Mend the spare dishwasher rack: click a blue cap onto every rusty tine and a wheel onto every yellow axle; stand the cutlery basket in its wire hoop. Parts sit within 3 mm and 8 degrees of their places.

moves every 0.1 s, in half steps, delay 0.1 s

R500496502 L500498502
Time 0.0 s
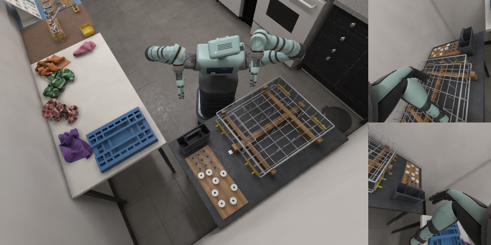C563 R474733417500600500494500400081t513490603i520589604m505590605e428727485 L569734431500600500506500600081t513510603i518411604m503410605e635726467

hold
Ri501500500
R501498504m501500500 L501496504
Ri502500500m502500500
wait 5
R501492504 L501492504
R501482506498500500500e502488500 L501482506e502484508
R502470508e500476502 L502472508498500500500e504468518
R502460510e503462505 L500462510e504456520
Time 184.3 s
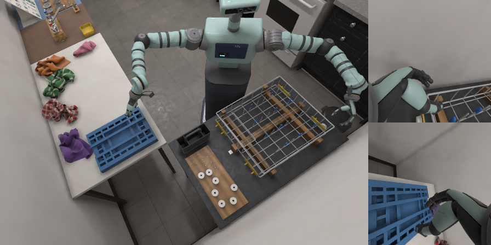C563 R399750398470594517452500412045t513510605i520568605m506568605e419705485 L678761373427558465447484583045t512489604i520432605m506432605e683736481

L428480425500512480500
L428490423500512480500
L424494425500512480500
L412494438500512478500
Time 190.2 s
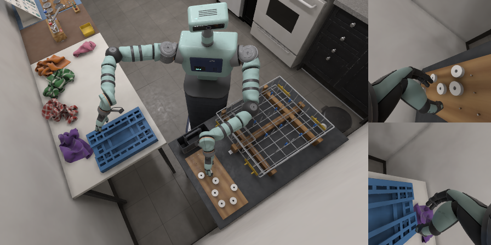C563 R360751376470594517451500413045t513510605i520568605m506568605e381705464 L507788319531595493522500598045t512489604i520432605m506432605e564742387

L494546501500502498500
L502526502
hold
hold
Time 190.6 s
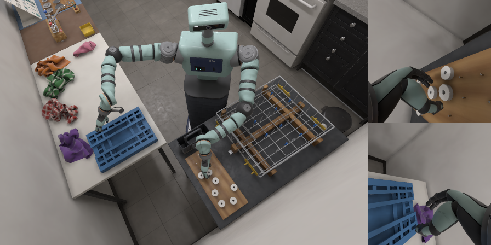C563 R360750376470594517451500413045t513510605i520568605m506568605e381705464 L505796319534594492524500597045t512489604i520432605m506432605e557746389

hold
L503504504
L501514504
L501520504
L501522504
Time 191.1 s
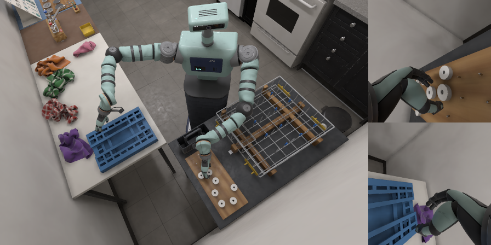C563 R360751376470594517451500413045t513510605i520568605m506568605e381705464 L505798319533594492524500597045t512489604i520432605m506432605e557747389

L503520504
L503518504t500497500i500503500m500502500
L502512502t500495500i500505500m500505500
L502506502i500505500
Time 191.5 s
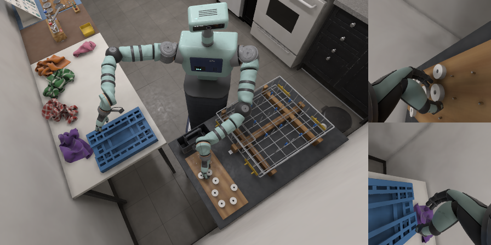C563 R360751376470594517451500413045t513510605i520568605m506568605e381705464 L505804319533594492524500597043t513488604i520433605m506433605e555749390

Lt500496500i500505500m500505500
Lt500496500i500505500m500505500
Li500505500
Lt500501500i500501500m499500500
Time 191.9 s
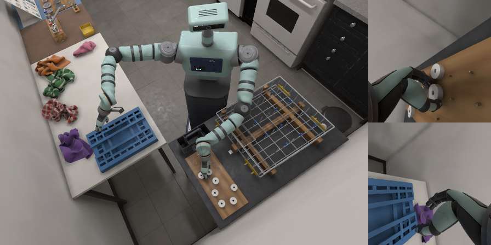C563 R360751376470594517451500413045t513510605i520568605m506568605e381705464 L505804319533594492524500597034t513485604i520438605m506438605e555749390

Lt501492499i499503499m500503499
Lt501484497i499506499m500506498
Lt502479495i499509498m500509497
hold
L503494504t502480495i499511497m500511497
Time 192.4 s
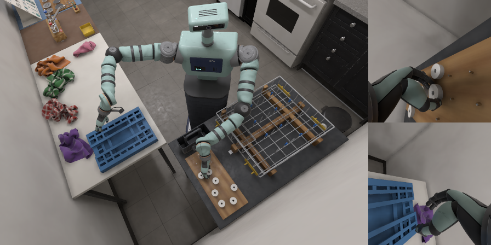C563 R360751376470594517451500413045t513510605i520568605m506568605e381705464 L505804319533594492524500597032t513483604i520439605m505438605e555749390

L505476503
L507456503t501481495e512478489
L517436505501498506500i498510498e532472486
L532424508500494512500e556476487
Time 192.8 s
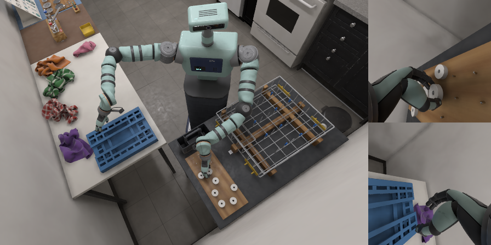C563 R360751376470594517451500413045t513510605i520568605m506568605e381705464 L505800319533594492524500597031t513483604i521440605m506439605e557747389

L558428513502492520500e584484491
L579436517505488525500e604490500
L592444520504486528500e610492509
L596454522504486528500e609494517
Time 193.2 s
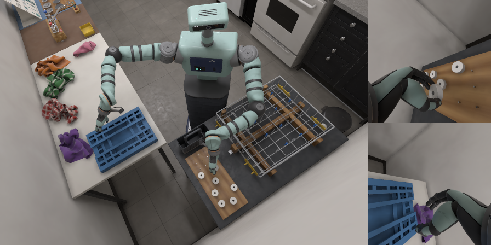C563 R360750376470594517451500413045t513510605i520568605m506568605e381705464 L516785322520598495518502598031t513483604i520439605m506439605e575743387

L596456522506486529500
L596456522506486529500
L598456519504486528500
L598456519504486528500
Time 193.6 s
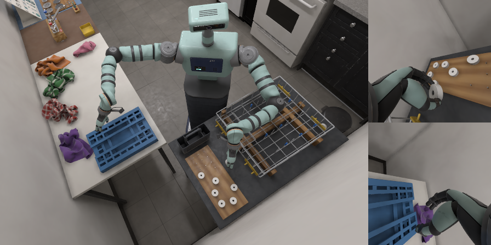C563 R360751376470594517451500413045t513510605i520568605m506568605e381705464 L535776326499600498508502600031t513483604i520439605m506439605e599741393

L596456522506488529500
L596456522506488529500
L596458520504486528500
L589460519504486528500
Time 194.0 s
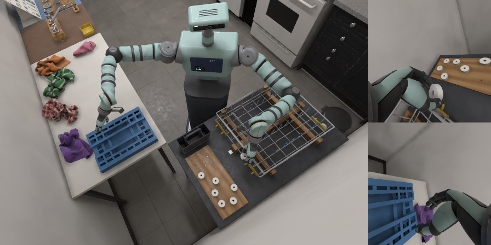C563 R360750376470594517451500413045t513510605i520568605m506568605e381705464 L555767331478597500498500600031t513483604i520439605m506439605e619737405

L573468518504486530500
L554476514503488526500
L528486507503494516500
L509494502
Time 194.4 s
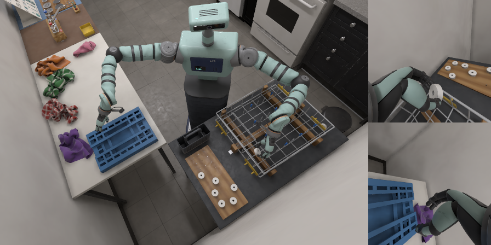C563 R360750376470594517451500413045t513510605i520568605m506568605e381705464 L571760334458591498488496599031t513483604i520439605m506439605e631733417

hold
hold
hold
hold
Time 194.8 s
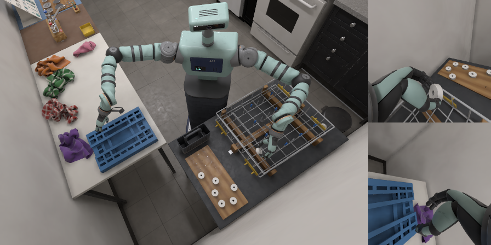C563 R360751376470594517451500413045t513510605i520568605m506568605e381705464 L572759334456590499488495599031t513483604i520439605m506439605e631732418

hold
hold
hold
B498503503
B491513513
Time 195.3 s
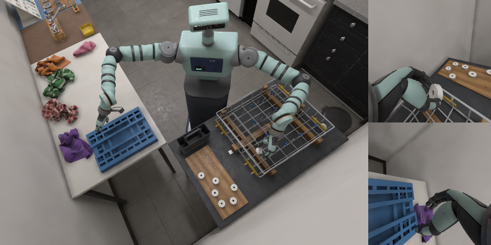C563 R360750376470594517451500413045t513510605i520568605m506568605e381705464 L572759334456590499488495599031t513483604i520439605m506439605e631732418

B482526527
B475537537
B471542542
B471541542
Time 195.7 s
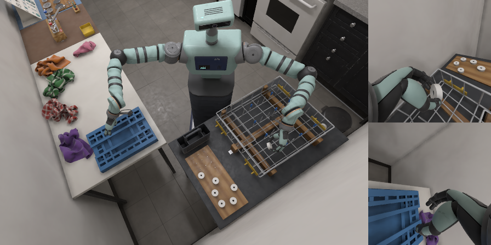C563 R378752370470594515457501410045t513510605i520568605m506568605e394705460 L591759343457590496481495598030t512482604i520439605m506440605e647732433

B476535536
B484525525
L478494492 B493511512
hold
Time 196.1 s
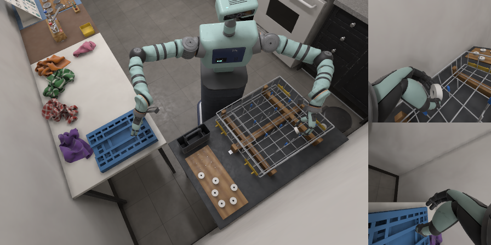C563 R411749366467594511467499405045t513510605i520568605m506568605e414705455 L627760363456589491470495595030t512482604i520439605m506440605e668732454

hold
hold
hold
hold
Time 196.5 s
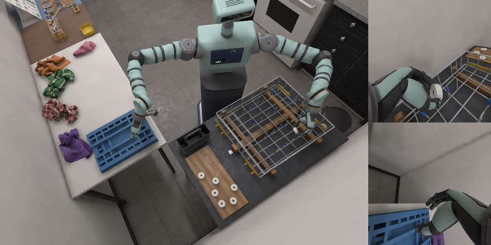C563 R408752364468594512468501405045t513510605i520568605m506568605e414705454 L624759361457590491470495595030t512482604i520439605m506440605e669732455

hold
hold
hold
hold
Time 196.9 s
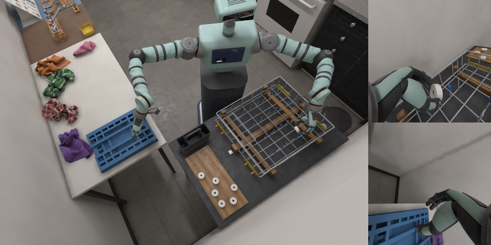C563 R410750365467594511468500405045t513510605i520568605m506568605e414705455 L626759362457590491470495595030t512482604i520439605m506440605e669732455

L522498500500496510500
L551498500498490519500
L580500500498488523500t503481495i498512497m499508497
L598502501498490523500
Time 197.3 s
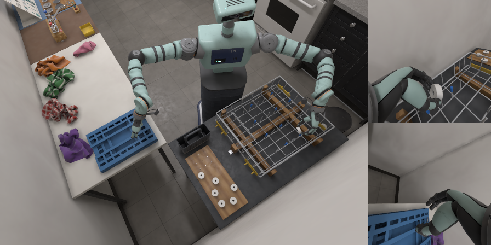C563 R410751365468594511468500405045t513510605i520568605m506568605e414705455 L630759361451586489467493594030t512482604i520439605m506440605e670732458

L604504508498490523500
L602504520498488523500
L596504540498488523500
L587502558498490523500
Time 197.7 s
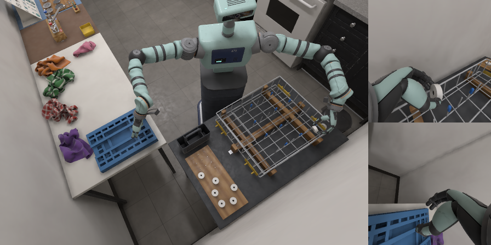C563 R410750365467594511468500405045t513510605i520568605m506568605e414705455 L651760363437576484461487591030t513482604i520439605m504440605e673733466

L578502572498490521500
L567506582498488521500e512500573
L558516586498490523500e507518574
L553528583499490525500
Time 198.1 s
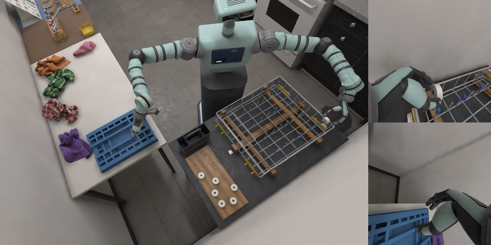C563 R410750365468594511468500405045t513510605i520568605m506568605e414705455 L670762380426563476456481588030t513482604i520439605m504440605e676733485

L545550575499490525500
L537572564500490522500t501481495m501508498
L526588550500490522500
L516594538498490523500
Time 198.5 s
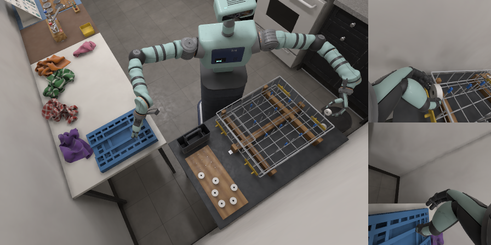C563 R410750365467594511468500405045t513510605i520568605m506568605e414705454 L679771393419550470453475585030t513482604i520439605m504440605e675742494

L510596531498490523500t501483496i499511498m500507498e471588506
L505592524500490522500t501481495i499512497m500508497
L487564509501494514500t501484497i499510498m500507498
L474532493499498506500t501482495i498511497m500508497
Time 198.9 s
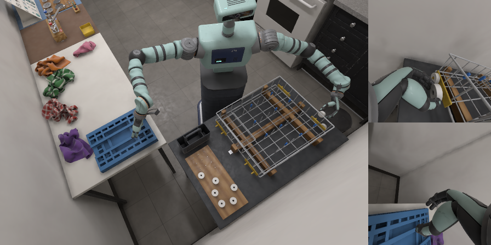C563 R410750365467594511468500405045t513510605i520568605m506568605e414705454 L682792400414535463451467581030t512482604i520439605m505440605e669759497

L480512494t502484497i498510498m501507498
L491500498t501487497i498509498m501505498
hold
Lt502487497
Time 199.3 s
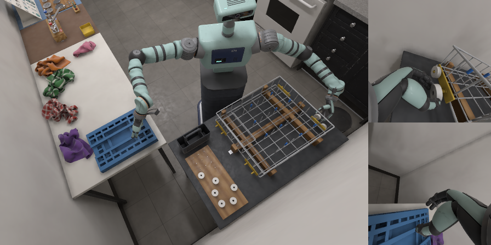C563 R410750365467594511468500405045t513510605i520568605m506568605e414705454 L678797398413532462452466581030t512482604i520439605m505440605e667763496

L500496502502500500500
L500494500505498493500
L500492500509498484500
L500492500510500480500
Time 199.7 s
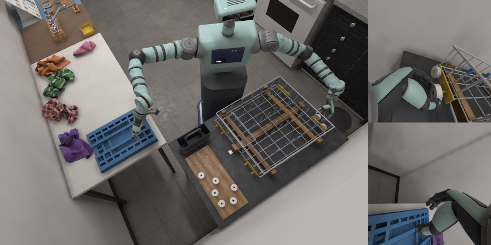C563 R410750365467594511468500405045t513510605i520568605m506568605e414705454 L678797398414535462450466580030t512482604i520439605m505440605e668762496

L500492498511500482500
L500492500506500489500
hold
hold
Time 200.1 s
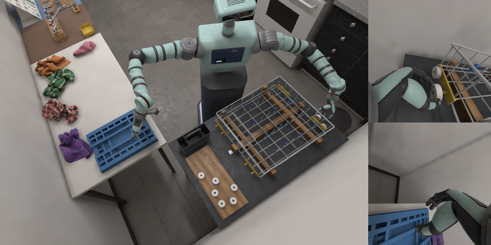C563 R410750365467594511468500405045t513510605i520568605m506568605e414705454 L679796398420548465446467577030t512482604i520439605m505440605e670756497

hold
L498498500
L496500499
L491500498
L489498496
